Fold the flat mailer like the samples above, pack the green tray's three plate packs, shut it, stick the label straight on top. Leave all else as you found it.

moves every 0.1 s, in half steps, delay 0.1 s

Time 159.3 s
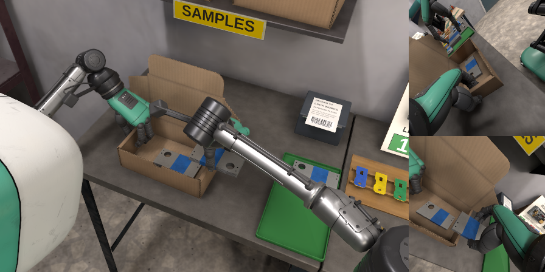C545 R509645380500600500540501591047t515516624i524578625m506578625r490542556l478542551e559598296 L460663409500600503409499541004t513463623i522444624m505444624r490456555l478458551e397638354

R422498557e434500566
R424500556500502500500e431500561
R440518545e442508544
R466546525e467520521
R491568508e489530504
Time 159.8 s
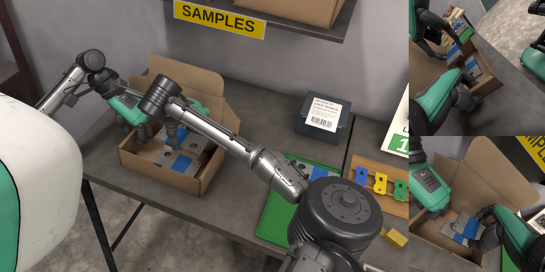C545 R490646394500600499541501591047t515516624i524578625m506578625r490542556l478542551e543598312 L460663409500600503409499541004t513463623i522444624m505444624r490456555l478458551e397638354

R502576500e497534496
R504568501e497530495
R500554502e495522497
R500534500e498514498
R500514500e500508500
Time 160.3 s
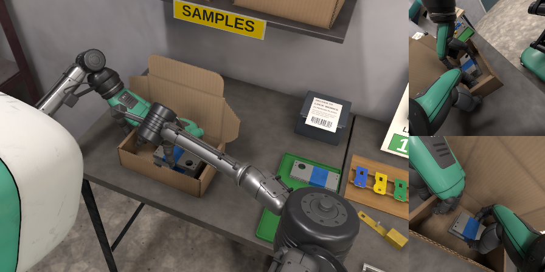C545 R489662395500600500541501591047t515516624i524578625m506578625r490542556l478542551e540606313 L460663409500600503409499541004t513463623i522444624m505444624r490456555l478458551e397638354

Re502500500
hold
hold
R500500502t501516497i499491499m500492498
R500498502t500499500i500499500m500499500
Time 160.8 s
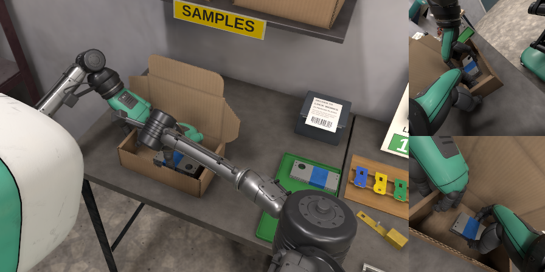C545 R489666395500600500541500591047t515516624i524578625m506578625r490542556l478542551e540607313 L460663409500600503409499541004t513463623i522444624m505444624r490456555l478458551e397638354

R500496500i500501500m500501500
R500492500t500499500i500502500m500502500
R500496500t500499500i500503500m500503500
R500492502t500498500i500503500m500503500
R500456502t500492500i500508500m500508500r500499504l501498502
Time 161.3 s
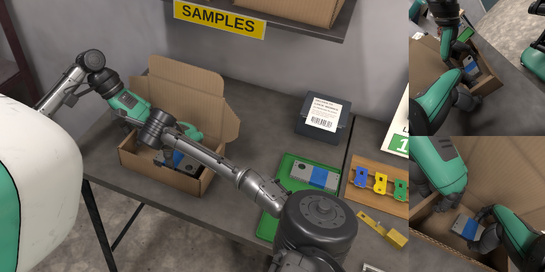C545 R489665395500600500541500591052t515514624i524581625m507581625r490542556l478542551e540606313 L460663409500600503409499541004t513463623i522444624m505444624r490456555l478458551e398638354

R504418499i500506500m500506500l500499503
R517402493503498504500t500495500i500503500m500503500r500497505l501498506e528456488
R533416481504494509500r500499505l500499504e551464467
R562446465508488519500r500500504e582486430
R586478450509482527500r500501503l500500502e601508394
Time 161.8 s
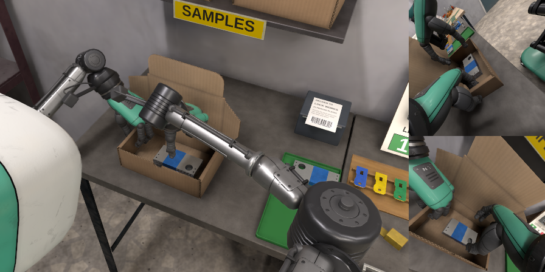C545 R491647393497600502540499592066t515506624i524587626m507587625r490539562l479540556e546599310 L460663409501600503409499541004t513463623i522444624m505444624r490456555l478458551e398638354

R598496441512480530500t500501500r500500502e602516369
R600500441513480532500r500500502l500500502e586514360
R599502443512480530500e567508360
R598500450512480530500
R592502473511480533500l501499501
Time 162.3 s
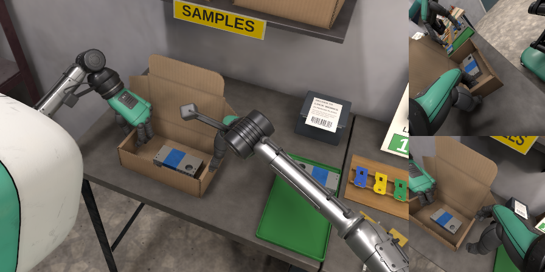C545 R511644380474596509526498597065t515507624i524587626m507587625r490540565l478540559e568601279 L460663409500600503409499541004t513463623i522444624m505444624r490456555l478458551e397638354

R587502505509482533500
R575500548509482533500
R559500578508484529500
R517502584505486524500
R477504568503490516500
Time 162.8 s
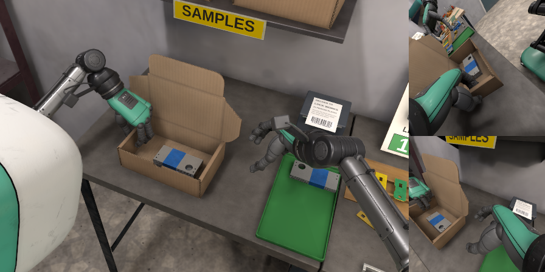C545 R531643381447584511511494599065t515507624i524587626m507586625r490540566l479539560e570605271 L460663409500600503409499541004t513463623i522444624m505444624r490456555l478458551e397638354

R455504521502494508500
R456504476
R458506451e518488458
R452506457 Lt501472487i498513495
R443502479
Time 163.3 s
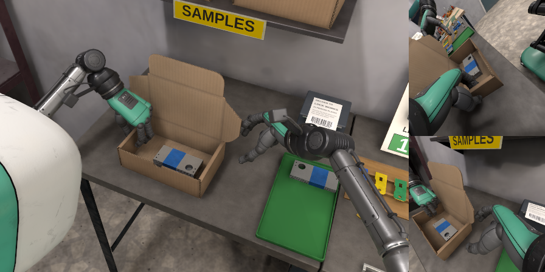C545 R524644386439579509506493600065t515507624i524587626m507586625r490540566l479539560e569607274 L460663409500600504409499541004t513463623i522444624m505444624r490456555l478458551e397638354

R437498501
R436494525
R444492538
R466494531
Ri502502500
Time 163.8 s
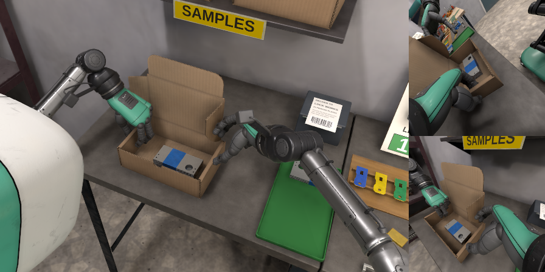C545 R510643386439579509506493600064t515507624i523585626m507586625r490540566l479539560e567607278 L460663409500600503409499541004t513463623i522445624m505444624r490456555l478458551e397638354

R497500507i501503500
Ri501503500m500502500
R497500505
R504500497
R529500480i501503499m501502500
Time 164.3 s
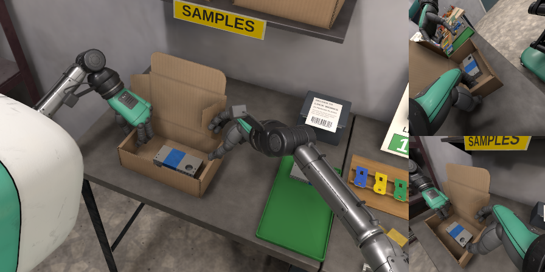C545 R509643388439579509506493600064t515507624i524586626m506585625r490540566l479539560e567607280 L460663409500600503409499541004t513463623i522445624m505444624r490456555l478458551e397638354

R556498464500500500500
R579498466499504494500e520484449
R585498477497508486500i500501500m500499500e516474460
R588498490495514476500i499498501e511472475
R585502497492518469500
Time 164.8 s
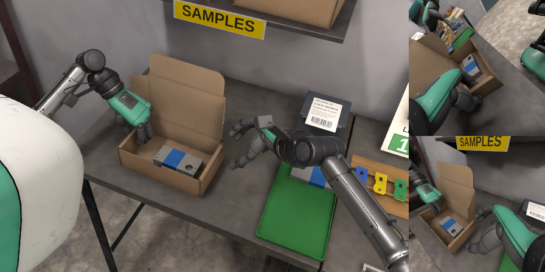C545 R523642381443581510508493599066t515507624i525589625m507587625r490540566l479539560e571604270 L460663409500600503409499541004t513463623i522445624m505444624r490456555l478458551e397638354

R586508503489518466500
R590512510487518466500
R589518519487518468500
R591520524487520468500
R591520526485520466500
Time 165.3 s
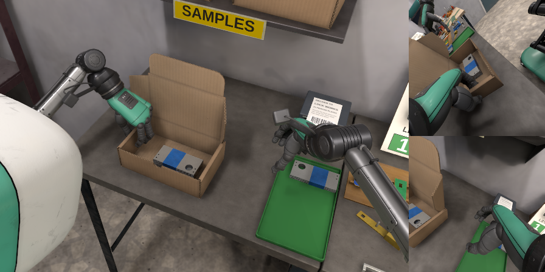C545 R546645382469594510522497597064t515507624i524587626m507586625r490540566l479539560e571600270 L460663409500600503409499541004t513463623i522445624m505444624r490456555l478458551e398638354

R591520526485520466500
R589518527485518466500
R580518523488516470500e488490539
R548512515492510481500
hold
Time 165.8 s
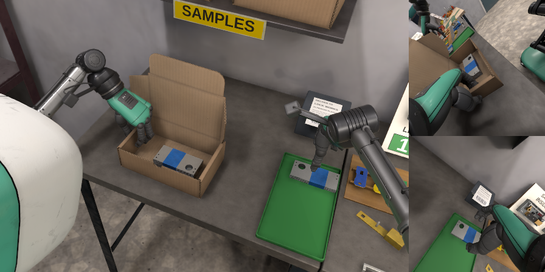C545 R569650388497600501538501593064t515507624i524587626m507586625r490540566l479539560e568598280 L460663409500600503409499541004t513463623i522445624m505444624r490456555l478458551e397638354

hold
hold
hold
hold
R501502504
hold
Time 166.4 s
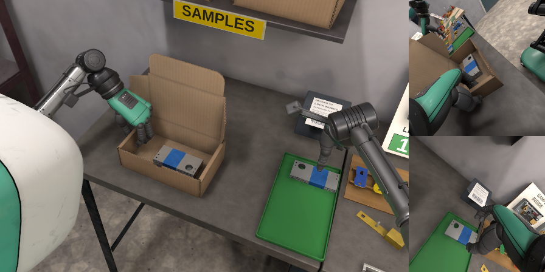C545 R572650388500600500539500592064t515507624i524587626m507586625r490540566l479539560e568597281 L460663409500600503409499541004t513463623i522445624m505444624r490456555l478458551e397638354

hold
R498502502
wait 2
R498536500
R497568496500498500500
R497582495
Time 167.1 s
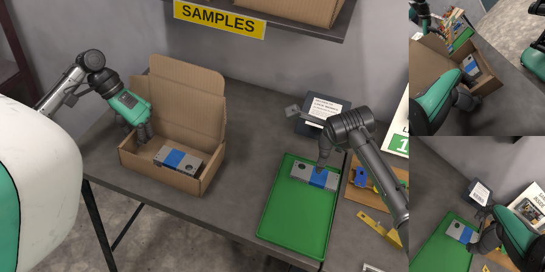C545 R572652388500600500539500592064t515507624i524587626m507586625r490540566l479539560e568598281 L460663409500600503409499541004t513463623i522444624m505444624r490456555l478458551e398638354

R500566498
R498554500
R500542502
R500524502
hold
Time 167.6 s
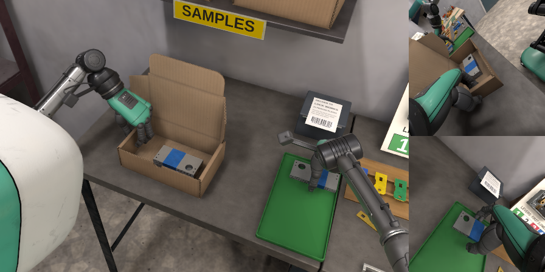C545 R571669387500600500538500592064t515507624i524587626m507586625r490540566l479539560e567604281 L460663409500600503409499541004t513463623i522445624m505444624r490456555l478458551e397638354

hold
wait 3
R500498502
hold
hold
hold
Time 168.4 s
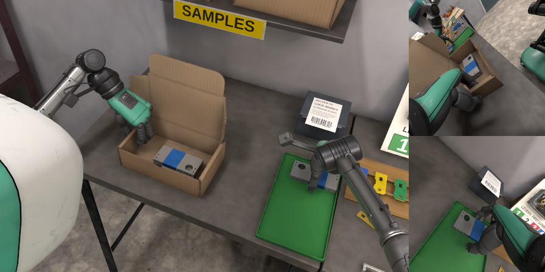C545 R571669387500600500538500592064t515507624i524587626m507586625r490540566l479539560e567605281 L460663409500600503409499541004t513463623i522445624m505444624r490456555l478458551e397638354

R502504502t500503500i500498500m500497500
R502506502t500508500i500493500m500492500
R500506502t500512500i500489500m500488500
Rt500502500i500501500m500499500
Rt500505500i500499500m500498499r500500499l500500499
Rt501516497i499494499m499493498r500500497l500500498
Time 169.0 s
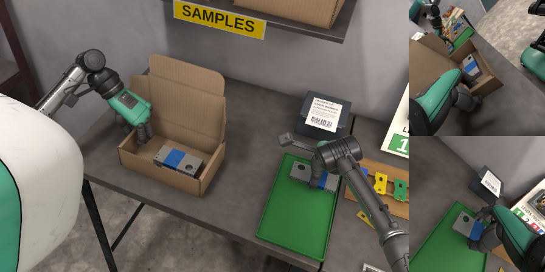C545 R571669387500600500538500592052t515514624i524582626m507581626r490540566l479539560e567605281 L460663409500600503409499541004t513463623i522445624m505444624r490456555l478458551e397638354

Rt502528493i499486498m499486496l501500497
R500488502t502526494r500500497
R498458500t502530492i499483497m500482496r500500497l501501497e505480497
R485432495i499482497m500481496r500500497e511468485
R459422480t502531492r500500497l500500498e515466474
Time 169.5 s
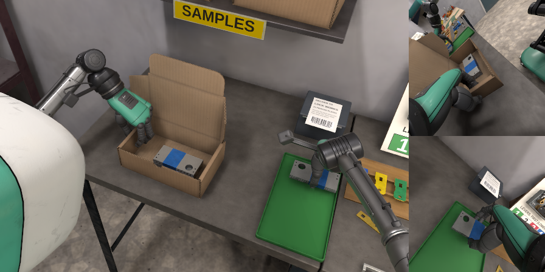C545 R571665387500600499538501592048t515518624i524580625m506580625r490540562l479539556e567604281 L461663409500600503409499541004t513463623i521445624m505444624r490456555l478458551e397638354

R431436461r500500497l500500498
R413446452500502500500
R403458446t503532491i498485498r500501497l500501498
R399464443
R399464443
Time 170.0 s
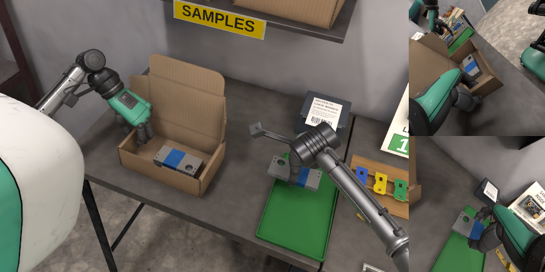C545 R552652375500600500539500592047t515517624i524579625m507579625r490540558l479540553e571598273 L460663409500600503409499541004t513463623i521445624m505444624r490456555l478458551e397638354

R397464447r500501499l500501499e503488493
R394468460e497488515
R388474480498502500500e489492545
R383482505r499501499l500501499e476502574
R384490532e462506595
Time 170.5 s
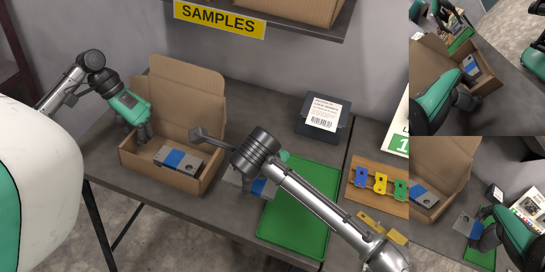C545 R526646365500600500540500592047t515517624i523579626m507579625r490541557l478541552e571596274 L461663409500600503409499541004t513463623i521445624m505444624r490456555l478458551e397638354

R387494547500502502500e450506604
R388496551e439504604
R392496552e432504597
R398494559e425502591
R420496569e426500576
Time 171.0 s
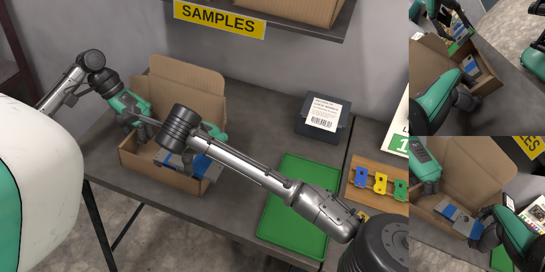C545 R498645376500600500541500591047t515517624i523579626m507579625r490542556l478542551e557598299 L460663409500600503409499541004t513463623i522445624m505444624r490456555l478458551e397638354

R452496583e435496560
R482506583e449500541
R499526567e464510526
R504550542e478522513
R506566519e490530502
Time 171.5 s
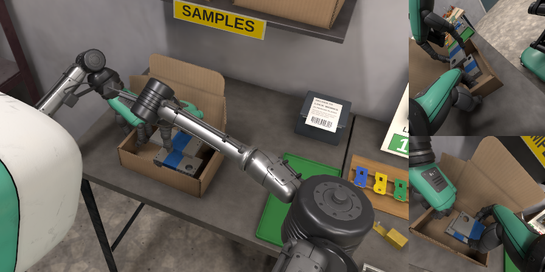C545 R488649394500600500541500591047t515517624i523579626m507579625r490542556l478542551e542599313 L460663409500600503409499541004t513463623i522445624m505444624r490456555l478458551e397638354

R503566505e495530497
R504554501e497524496
R502534500e498514498
R502516500e500508500
hold
